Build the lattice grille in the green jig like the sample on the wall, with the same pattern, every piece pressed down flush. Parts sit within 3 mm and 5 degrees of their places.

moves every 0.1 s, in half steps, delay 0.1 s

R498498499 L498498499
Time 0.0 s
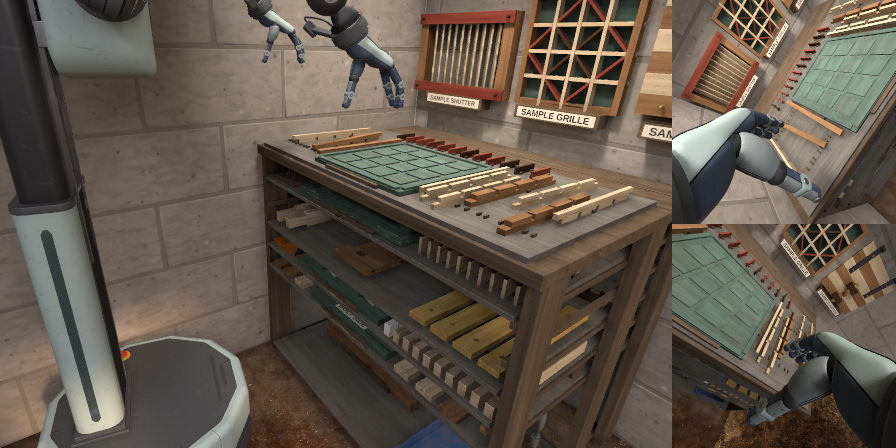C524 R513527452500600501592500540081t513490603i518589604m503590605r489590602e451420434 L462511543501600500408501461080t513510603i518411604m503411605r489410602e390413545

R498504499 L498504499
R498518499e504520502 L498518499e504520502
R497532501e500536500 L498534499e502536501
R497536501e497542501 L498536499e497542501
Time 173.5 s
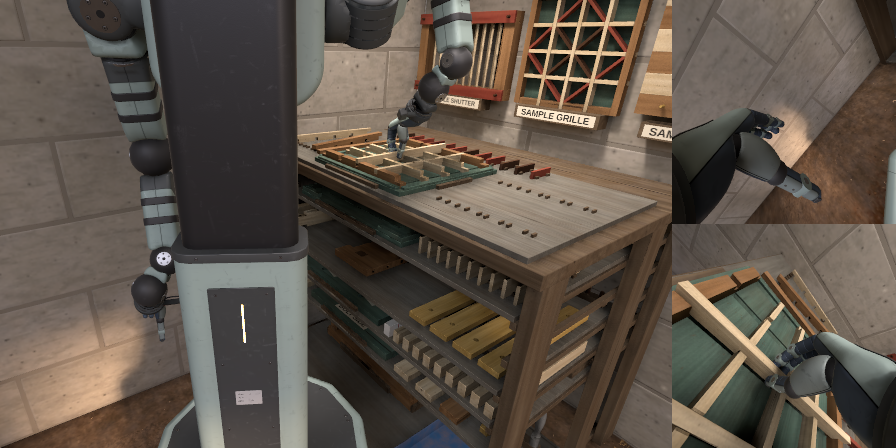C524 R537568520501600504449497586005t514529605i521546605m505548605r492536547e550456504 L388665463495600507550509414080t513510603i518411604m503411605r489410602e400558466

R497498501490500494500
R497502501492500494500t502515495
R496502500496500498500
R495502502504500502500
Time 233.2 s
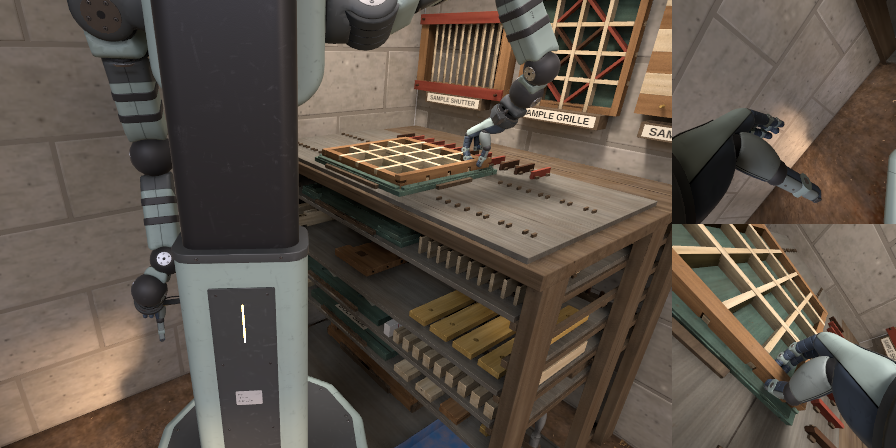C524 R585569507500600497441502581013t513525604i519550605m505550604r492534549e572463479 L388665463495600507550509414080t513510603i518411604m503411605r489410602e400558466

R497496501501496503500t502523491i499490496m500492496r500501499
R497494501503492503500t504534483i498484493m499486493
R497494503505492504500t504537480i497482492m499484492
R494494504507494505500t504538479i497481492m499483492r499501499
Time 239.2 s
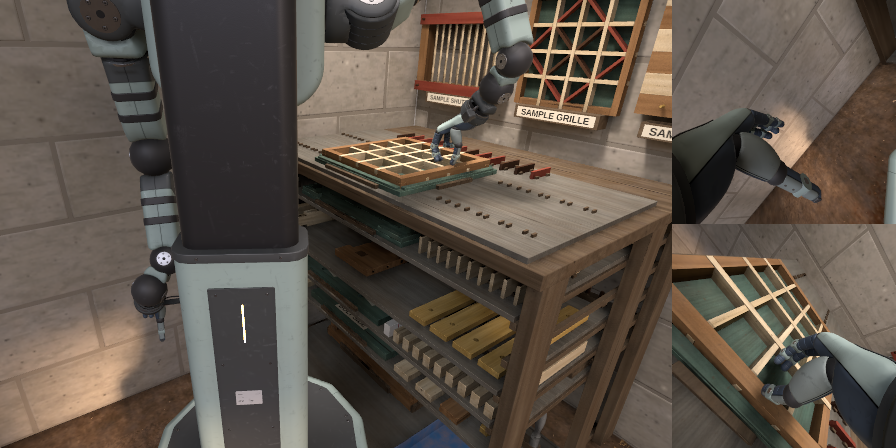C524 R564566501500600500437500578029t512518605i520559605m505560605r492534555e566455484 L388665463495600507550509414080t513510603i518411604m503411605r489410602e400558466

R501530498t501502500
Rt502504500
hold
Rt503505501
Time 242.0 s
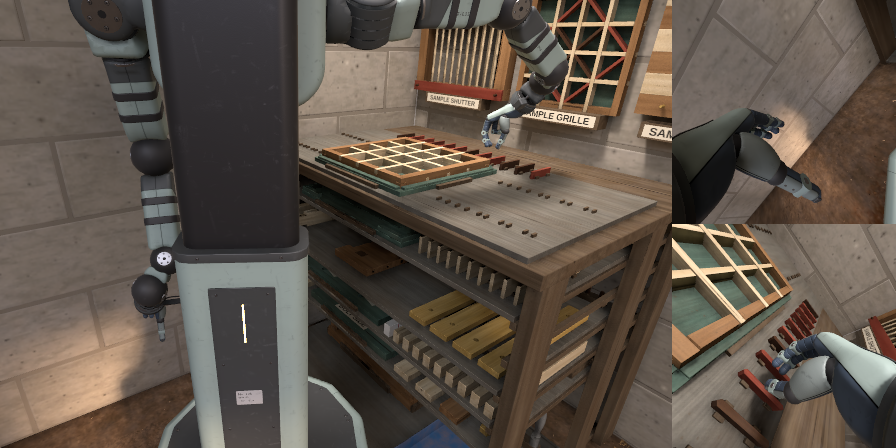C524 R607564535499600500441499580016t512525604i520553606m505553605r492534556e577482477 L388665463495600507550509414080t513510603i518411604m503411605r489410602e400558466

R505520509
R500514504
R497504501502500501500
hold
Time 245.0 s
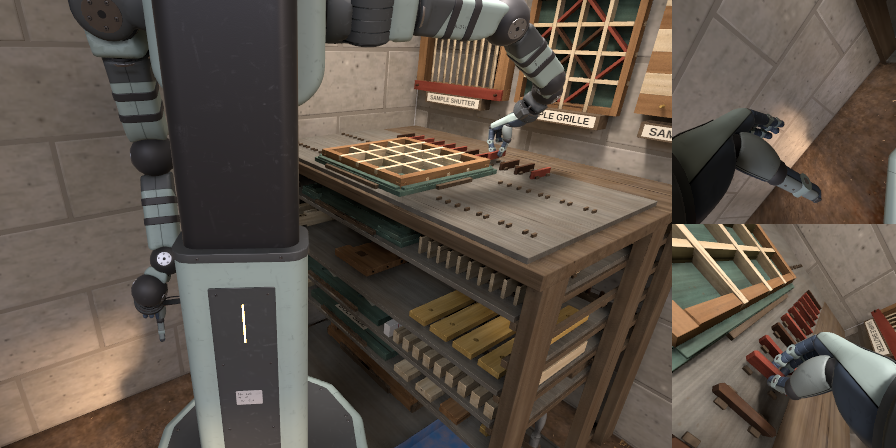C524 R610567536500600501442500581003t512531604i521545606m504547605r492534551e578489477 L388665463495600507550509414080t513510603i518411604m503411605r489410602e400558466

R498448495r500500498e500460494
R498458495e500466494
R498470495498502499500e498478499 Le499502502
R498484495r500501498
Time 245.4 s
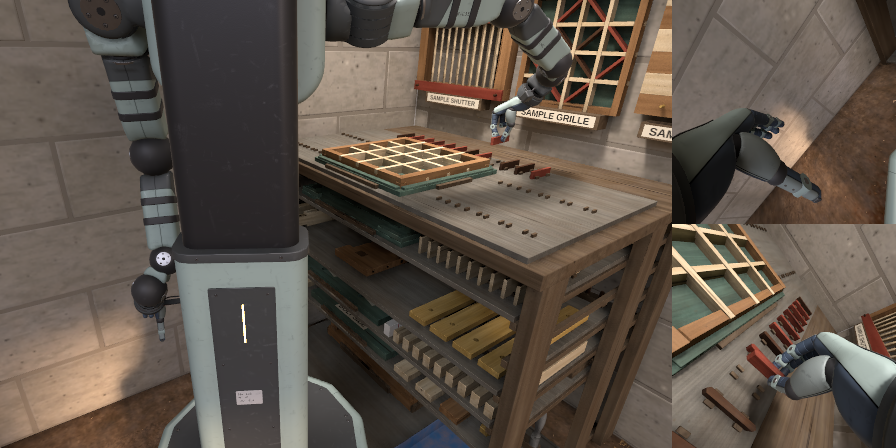C524 R610558535500600500442500581003t512531604i520546605m504547605r492534549e578481476 L388665463495600507550509414080t513510603i518411604m503411605r489410602e400558465

hold
hold
hold
Rr500501499
hold
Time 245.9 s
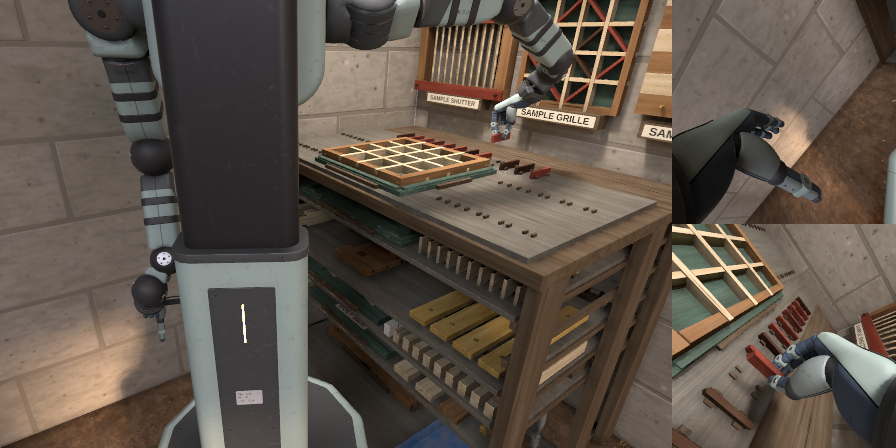C524 R610557535500600500442500582003t512531604i520546605m504547605r492536547e577479476 L388665463495600507550509414080t513510603i518411604m503411605r489410602e400558466

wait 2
R499498497e502494490
hold
R495496496503498499500
R497496497
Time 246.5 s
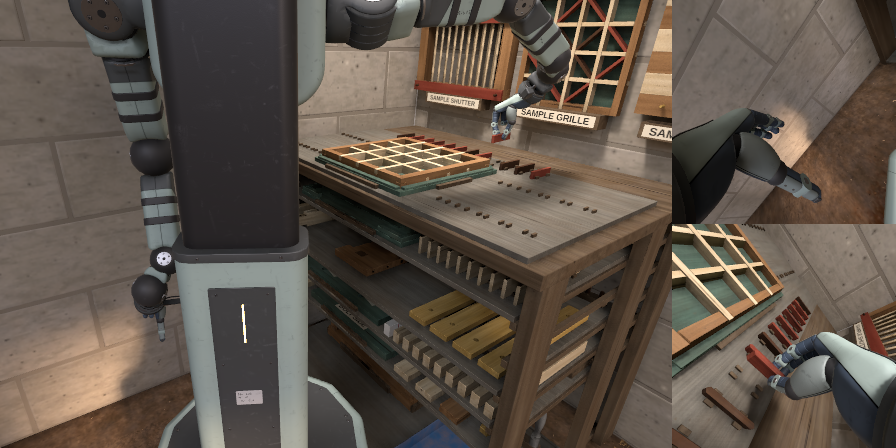C524 R610557535500600500443500582003t512531604i520546605m504547605r492536546e578479475 L388665463495600507550509414080t513510603i518411604m503411605r489410602e400558466

hold
hold
hold
R492498499500504500500
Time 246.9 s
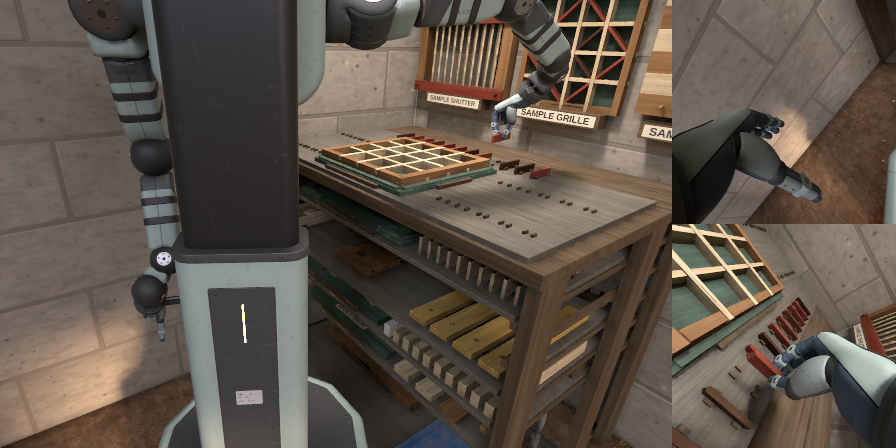C524 R610557535500600501442500581003t512531604i520546605m504547605r492536546e578478475 L388665463495600507550509414080t513510603i518411604m503411605r489410602e400558466

R483498499499506502500
R473496502498510504500
R462496504498516504500
R448496507498522504500
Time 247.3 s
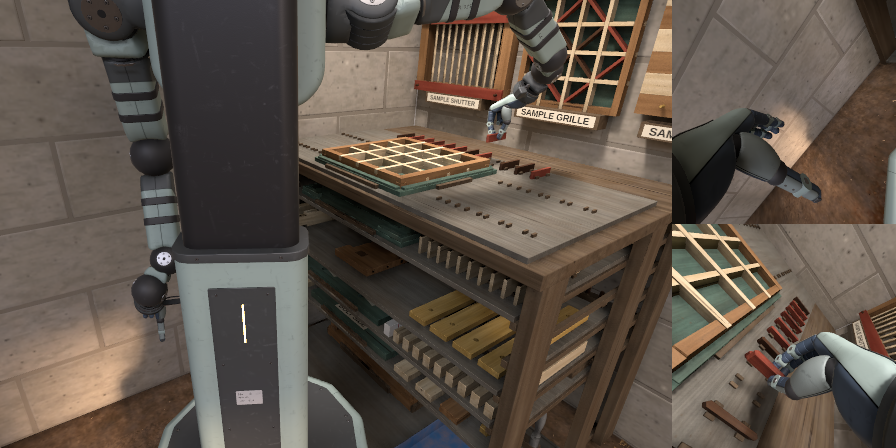C524 R606557536499600500447500585003t512531604i520546605m504547605r492536546e577475475 L388665463495600507550509414080t513510603i518411604m503411605r489410602e400558466

R439496507498526506500
R429496510499530508500
R422498511501532509500e477452514
R419498512500534511500e471454523
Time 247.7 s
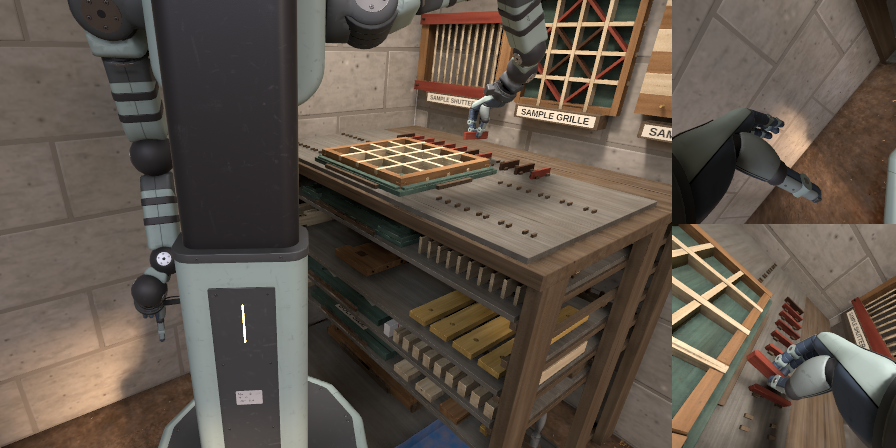C524 R592557539493600500466498594003t512531604i520546605m504547605r492536546e574464475 L388665463495600507550509414080t513510603i518411604m503411605r489410602e400558466

R419500512498534510500e475462520
R419498514501532509500e478468511
R419498512503532510500e475472518
R426500511501530509500e474478526
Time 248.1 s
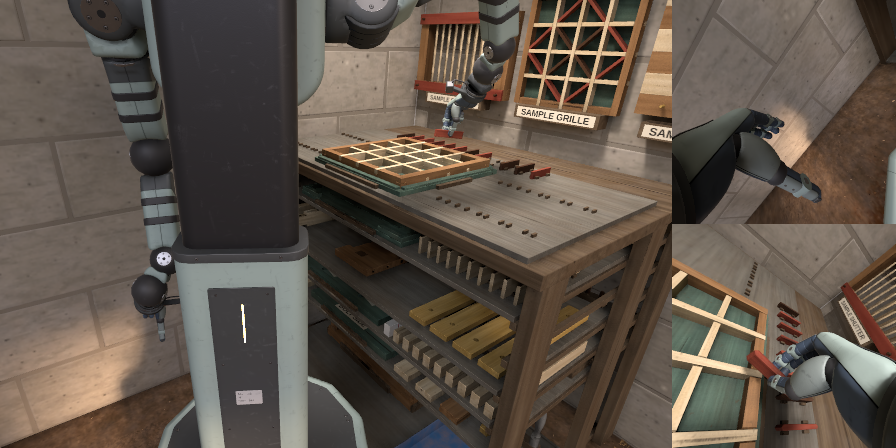C524 R574557543486599502491496600003t512531604i520546605m504547605r492536546e568455479 L388665463495600507550509414080t513510603i518411604m503411605r489410602e400558466

R433504509501528507500e480486522
R445512508502522505500
R459516505502516505500
R478518502501510503500
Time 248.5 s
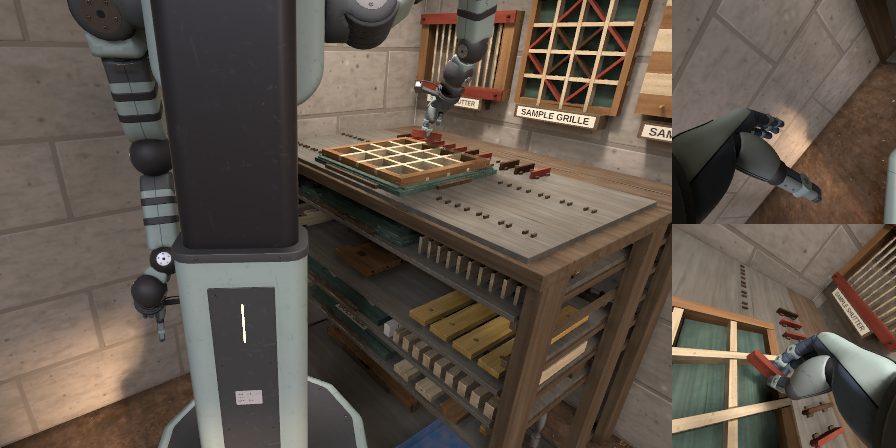C524 R560559546482598506511495599003t512531604i520546605m504547605r492536546e564452484 L388665463495600507550509414080t513510603i518411604m503411605r489410602e400558466

R491514501
R496508498
hold
hold
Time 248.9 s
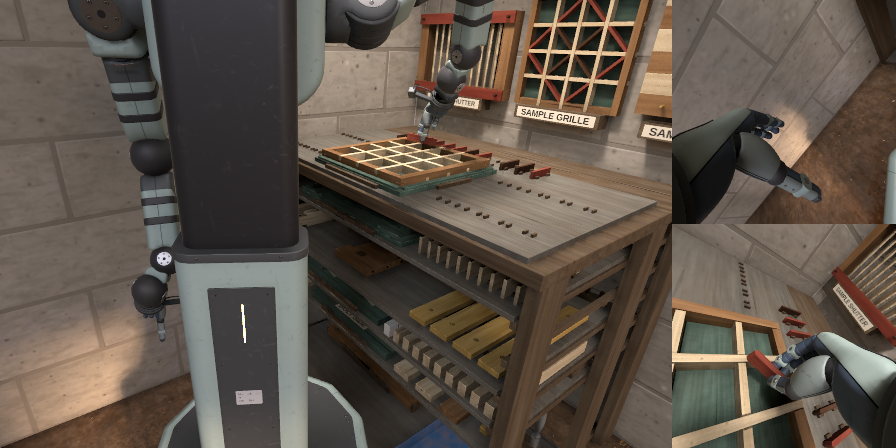C524 R558562546481598507514495599003t512531604i520546605m504547605r492536546e565454486 L388665463495600507550509414080t513510603i518411604m503411605r489410602e400558466

hold
hold
hold
R501500498
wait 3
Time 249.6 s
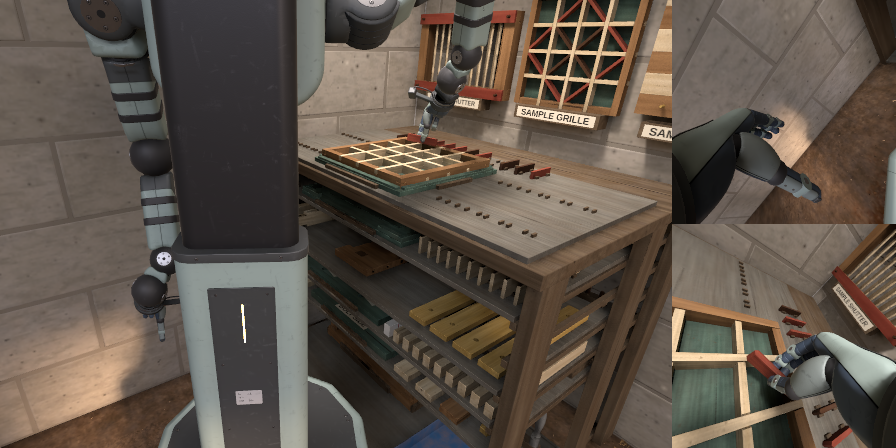C524 R559562546481598507514495599003t512531604i520546605m504547605r492536546e565454486 L388665463495600507550509414080t513510603i518411604m503411605r489410602e400558466

R499500497501510498500
R501502498499518497500
R501506498499514497500
R499510497
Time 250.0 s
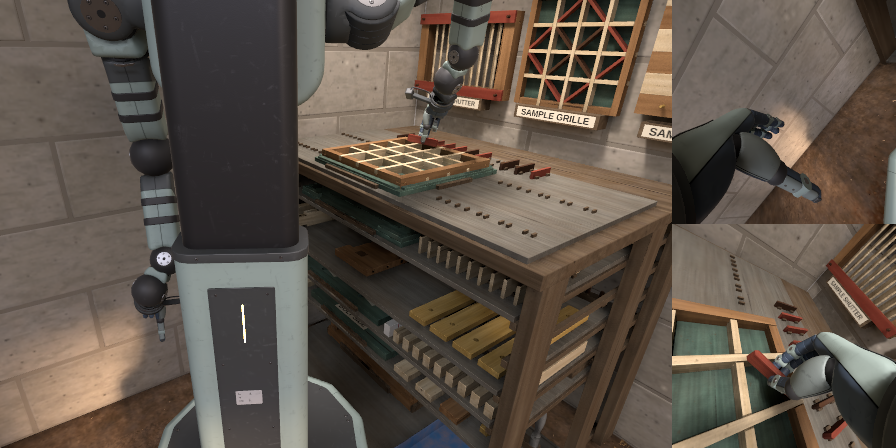C524 R559563546483598508522496598003t512531604i520546605m504547605r492536546e564454486 L388665463495600507550509414080t513510603i518411604m503411605r489410602e400558466

R506508496500500496500
R510504496499500491500
R503502497499500482500
R499504497497502475500
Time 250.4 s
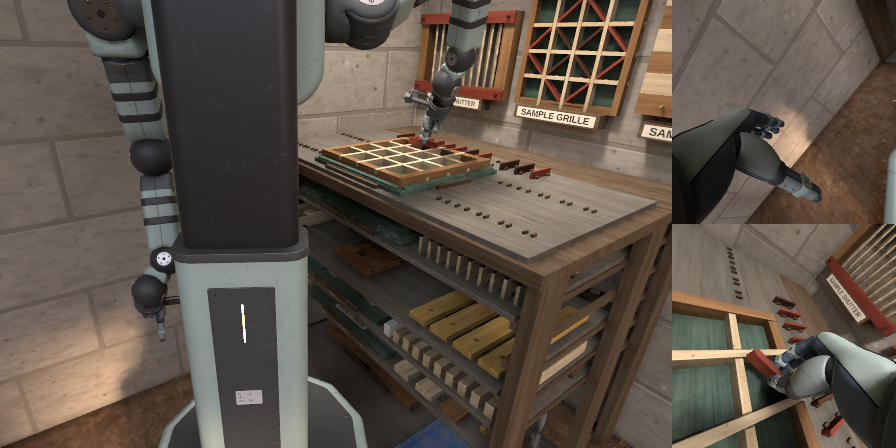C524 R560565546488599508522495597003t512531604i520546606m504547605r492536546e564455488 L388665463495600507550509414080t513510603i518411604m503411605r489410602e400558466

R500506500496504477500
R501504503496506483500
R501502503496508488500
R501504503497508490500
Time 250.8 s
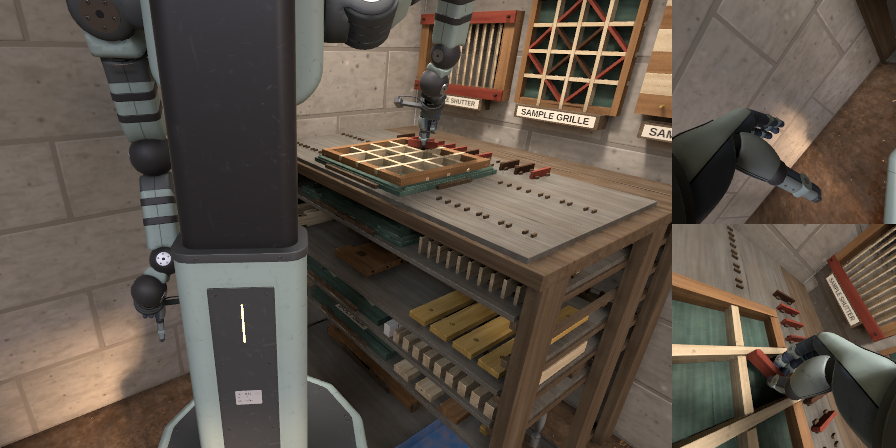C524 R560565546502600505525494597003t512530604i520545605m504546605r492536546e559453493 L388665463495600507550509414080t513510603i518411604m503411605r489410602e400558466

R502504501497504492500 L500500500
R502504501
R501506498
R499508497499498502500
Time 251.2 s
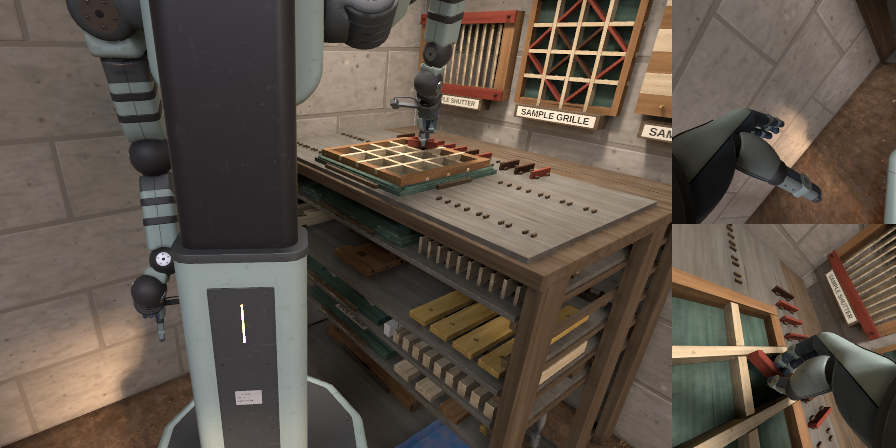C524 R559566547506600504527495596003t512530604i520545605m504546605r492536546e556453496 L388665463495600507550509414080t513510603i518411604m503411605r489410602e400558466

hold
hold
hold
R501504498504498502500t505530485i496485493m500488494r500500501
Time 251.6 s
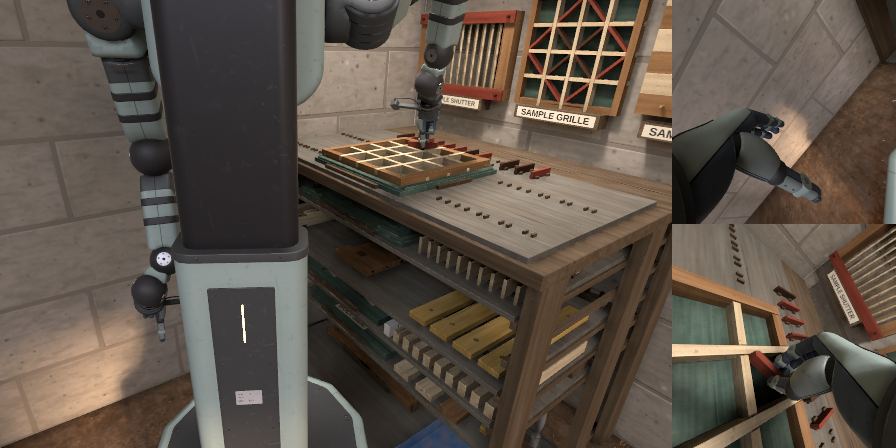C524 R559566547505600503526495596003t512530604i520545605m504546604r492536546e556453496 L388665463495600507550509414080t513510603i518411604m503411605r489410602e400558466

R502508496507496503500t507537477i495481490m500483490
R500514496t507538476i494480489
R499522497503498503500
R498526499
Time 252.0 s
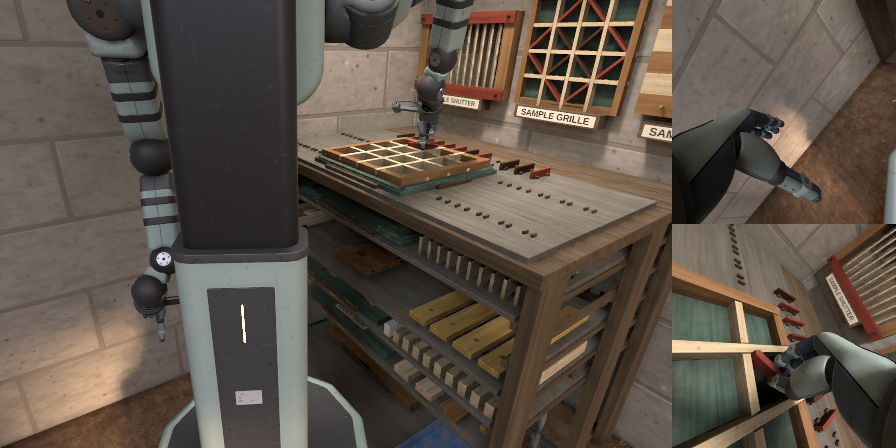C524 R559568546504600507525492597001t512531604i520544605m504546604r492536547e559455495 L388665463495600507550509414080t513510603i518411604m503411605r489410602e400558466

R499524497e512526503
R499516497e512518498
Re506514500
hold
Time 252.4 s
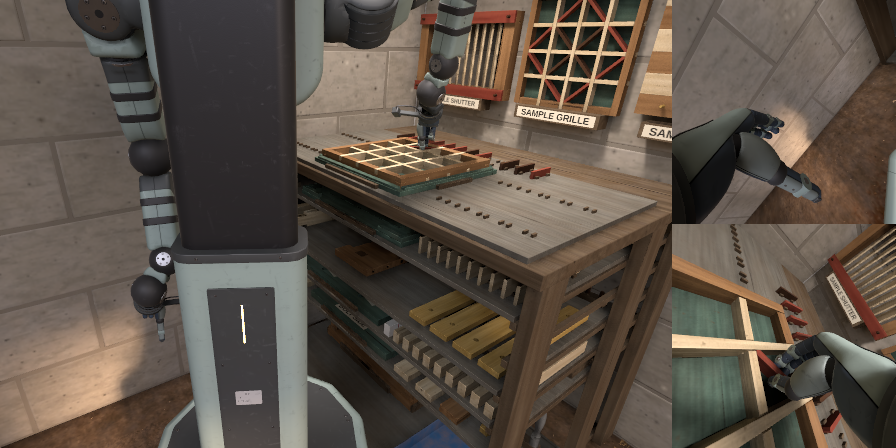C524 R559570546503600509525491596001t511531604i520545605m504546604r492536547e561459495 L388665463495600507550509414080t513510603i518411604m503411605r489410602e400558466

hold
R501506498
R501500498t505529485i496485493m500487493
R501500498t501511496i499495498m500495498
Rt499500500i499500500m500500499
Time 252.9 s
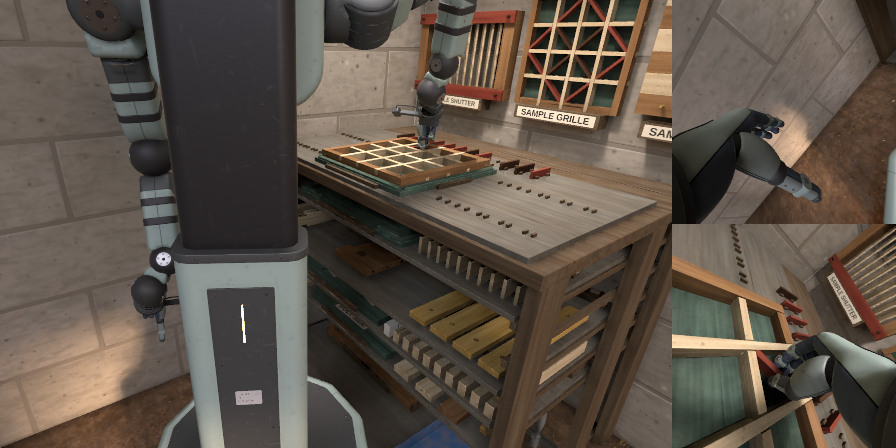C524 R559570546503600508525492597002t512531604i521545605m504546604r492536547e561458494 L388665463495600507550509414080t513510603i518411604m503411605r489410602e400558466

Rt499500500i499501500m500501500
Ri499501500m500501500
Rt500500499i500501499m500501500
Rt500498499i500503500m500503500
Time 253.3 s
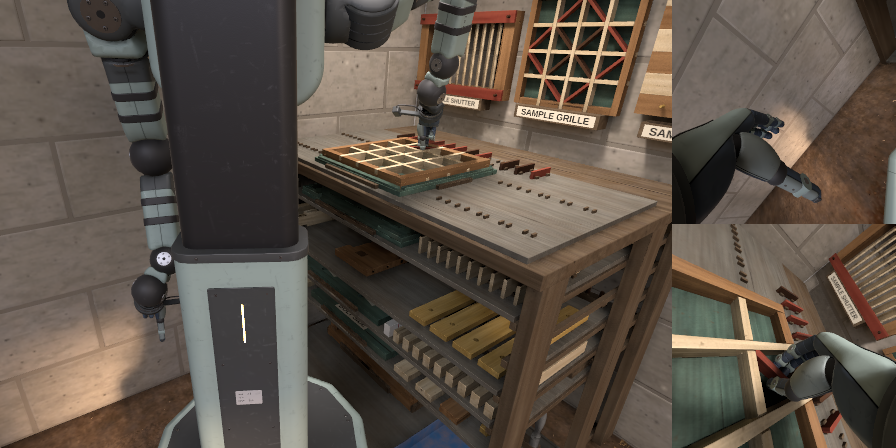C524 R560570547503600508525492597006t511528604i520546605m504547605r492536547e561458494 L388665463495600507550509414080t513510603i518411604m503411605r489410602e400558466

Rt501496499i500508499m500507500r500499502
R498498499t501496500i500507500m501508501r500499504
Rt501498501i500504500m501509501r500499504
R499496502m501509502r500499505
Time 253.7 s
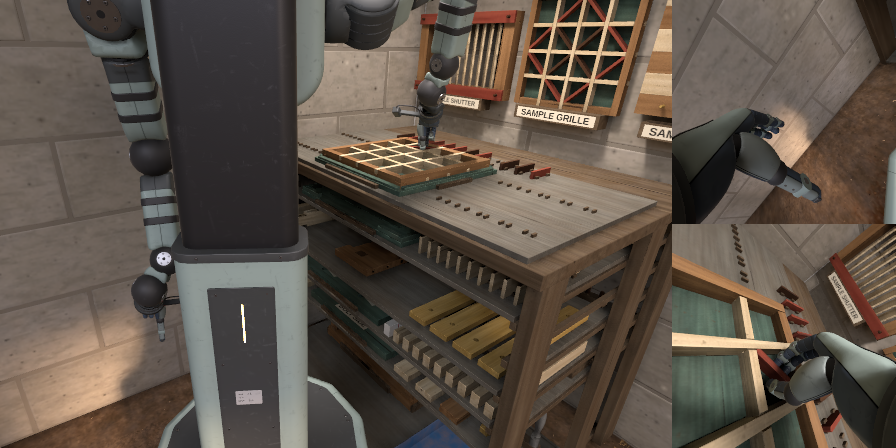C524 R559570546503600507525492597014t512525604i520553605m504550604r492535549e561458494 L388665463495600507550509414080t513510603i518411604m503411605r489410602e400558466

R500488500m501508502r500499504
R502474501
R502458501m501506501r500500502
R503448499m500499500r500500501
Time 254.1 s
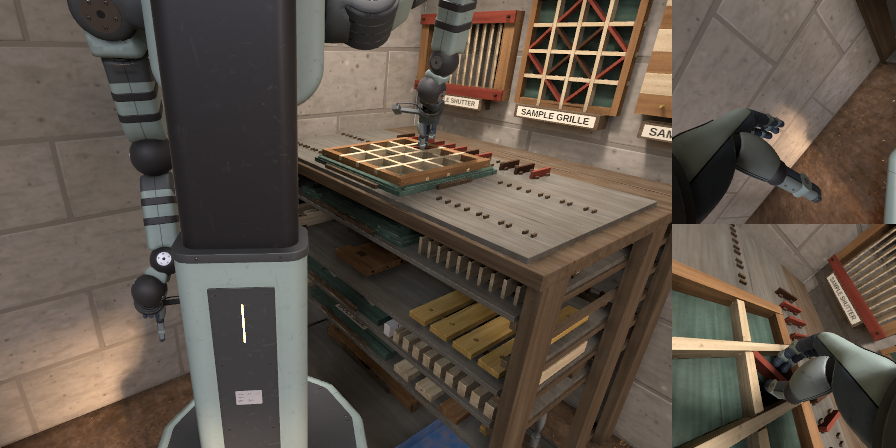C524 R560568546503600508524492597019t512525604i520554605m506558605r492534554e560456494 L388665463495600507550509414080t513510603i518411604m503411605r489410602e400558466

R517450501499488502500m499495500
R534460505497476501500
R548476509497470501500m500496500
R552488510497466501500
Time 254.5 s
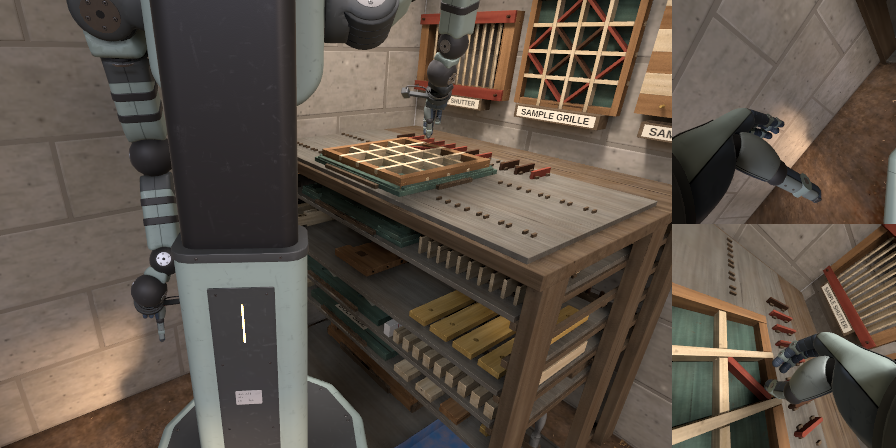C524 R564558547501600507516493599017t512525605i520554605m505555606r492534555e559448488 L388665463495600507550509414080t513510603i518411604m503411605r489410602e400558466

R552494510497464501500
R552496510498464499500
R553496509496464498500
R550498510496464500500
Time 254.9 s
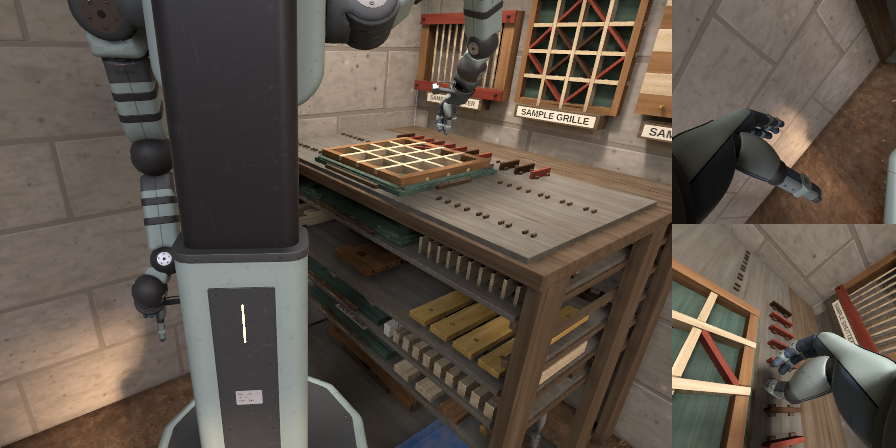C524 R576556550500600505489495599016t512525605i520554605m506553606r492534555e564453486 L388665463495600507550509414080t513510603i518411604m503411605r489410602e400558466

R549502512497464501500
R550506510498466499500
R547510511498466499500
R543514511498468499500
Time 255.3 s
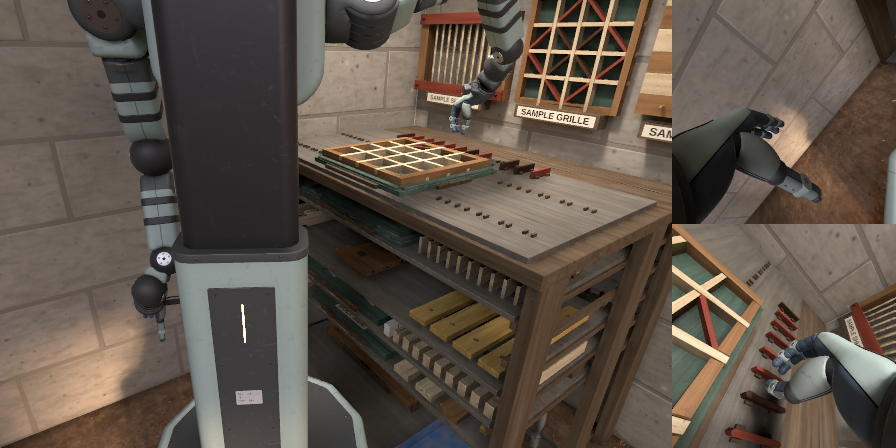C524 R588557552499600502462498593016t512525605i520554605m506553606r492534555e568464487 L388665463495600507550509414080t513510603i518411604m503411605r489410602e400558466

R536520508498474499500
R526524504499480497500
R516524502499488497500
R507520499
